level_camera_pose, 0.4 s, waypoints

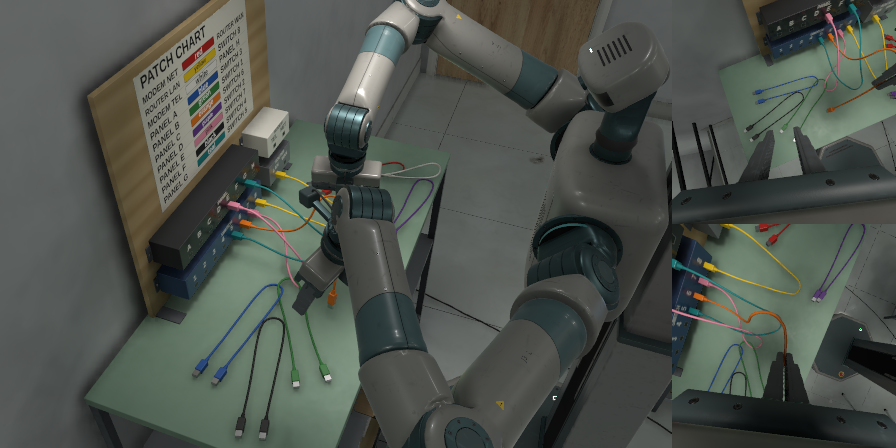R 37 866 954, 1 99 10, 99 0 -12, 4. L -29 796 692, -30 93 22, 58 -1 82, 36. Base. Camera 1054, 1 67 74, 100 -2 0
R509717488501599510599500488004 L493699423470593522558499582036 B500500500

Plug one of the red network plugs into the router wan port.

R522748503502600509595500470000
